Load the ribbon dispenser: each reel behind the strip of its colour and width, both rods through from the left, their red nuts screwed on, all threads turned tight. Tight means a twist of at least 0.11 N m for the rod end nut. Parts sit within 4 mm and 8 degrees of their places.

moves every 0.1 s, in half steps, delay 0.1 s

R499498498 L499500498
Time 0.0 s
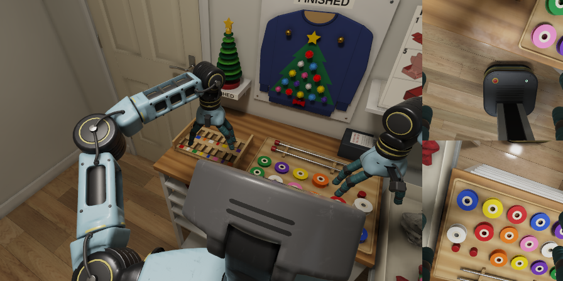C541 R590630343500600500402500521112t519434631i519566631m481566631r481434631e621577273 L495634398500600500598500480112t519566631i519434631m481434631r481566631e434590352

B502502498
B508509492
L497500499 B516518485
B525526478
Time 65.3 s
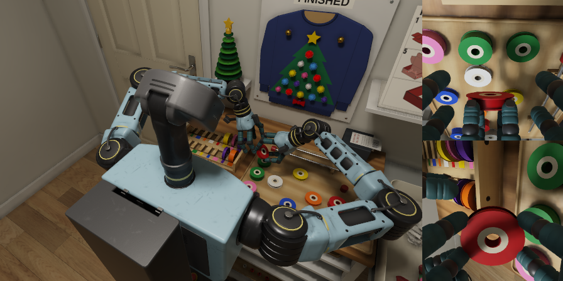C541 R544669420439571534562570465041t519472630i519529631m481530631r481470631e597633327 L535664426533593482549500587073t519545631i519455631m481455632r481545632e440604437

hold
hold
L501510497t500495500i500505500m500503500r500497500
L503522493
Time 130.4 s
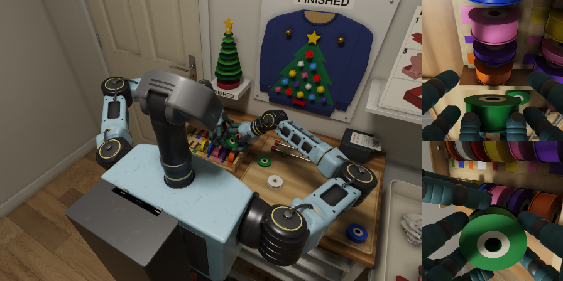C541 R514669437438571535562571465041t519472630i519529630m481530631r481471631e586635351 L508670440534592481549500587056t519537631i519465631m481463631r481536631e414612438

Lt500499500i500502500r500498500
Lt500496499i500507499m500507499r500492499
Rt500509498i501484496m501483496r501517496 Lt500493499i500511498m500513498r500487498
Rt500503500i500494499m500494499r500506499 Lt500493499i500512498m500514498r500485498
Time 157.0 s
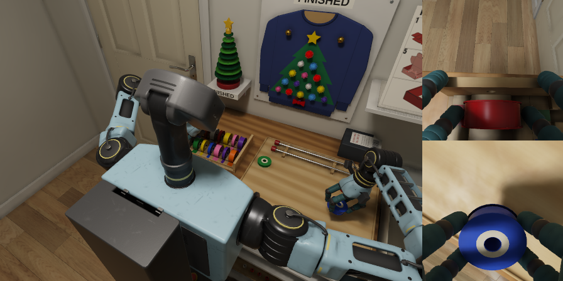C541 R593679371474596507597526497041t519471630i519529631m481529630r481471630e596626293 L461685467440573533548500587077t519547631i519453631m481464632r481536631e425611440

R415476604507526531500 Lm500492500r500507500
R413476605507528531500 L499496498m500492500r500508500
R413478605506528534500 L497478499m500493500r500507500
R413478605506528534500 L499456498
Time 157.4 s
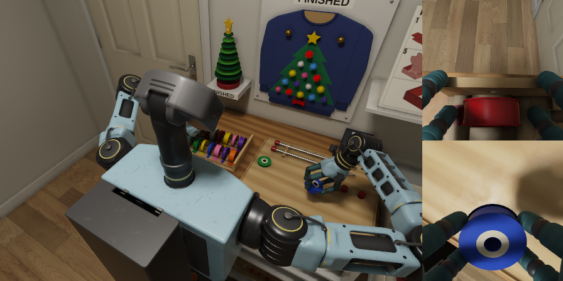C541 R580676386461591513590540485041t519471630i519529631m481529630r481471630e598628302 L460685467440573533548500587077t519547631i519453631m481457632r481542632e425611440

R412478603508526533500e501512576 L501432497495500491500
R410478600507526531500e498510571 L508418493490500483500
R405482591507526531500e496510563 L532424479485500474500
R403484579507526528500 L561440461481500467500m500499500
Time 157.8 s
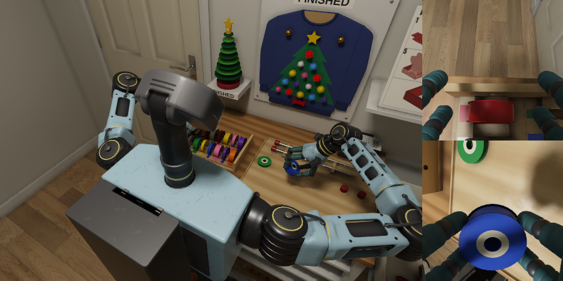C541 R563672407446581524576559473041t519471630i519529631m481529630r481471630e598630318 L462674467445578531549500587078t519547631i519453631m481453632r481547632e419606438

R413488561506522526500 L588460448479500464500t500496500i500506500m500505500r500495500
R431490544505518520500 L604474440479500464500t500498500i500502500m500502500r500498500
R456494524 L613484435480500463500t500497500i500505500m500504500r500495500e543494502
R478498511503506505500 L615488432480500463500t500501500i500499500m500499500r500501500
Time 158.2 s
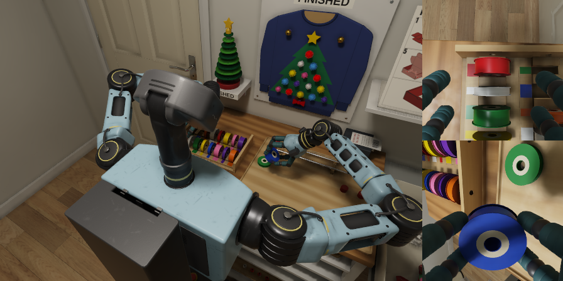C541 R550670416439573532564569466041t519472630i519529631m481529630r481471630e598632323 L474668460460589522549500587072t519545631i519456631m481455632r481544632e421605438

L615490432480500463500
R497500499 L613492433479500464500t500501500
L614492434478500462500
L614492434478500462500
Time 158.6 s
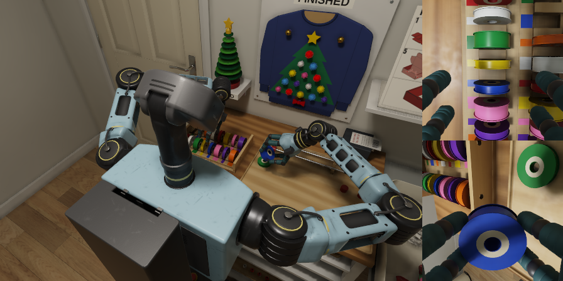C541 R548669418438571534562570465041t519472630i519529631m481529630r481471630e597632324 L494666448479597512549500587073t519545631i519456631m481455632r481545632e429604438

L613492433479500461500
L613492433479500461500
L613492433479500461500e547514497
L612492434479500464500
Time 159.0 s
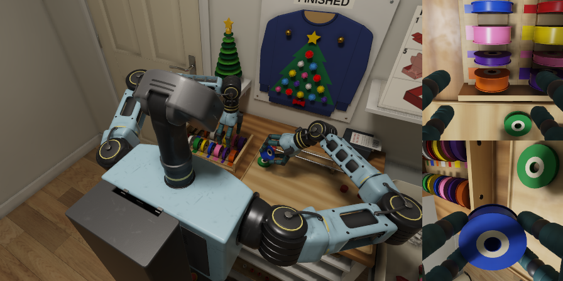C541 R548669418439571534562570465041t519472630i519529631m481529630r481471630e598632324 L516665436503600498549500587074t519545631i519455631m481455632r481545632e439607438

L605494438480500466500
L595494444483500468500
L576496455486498473500
L557496466489498478500
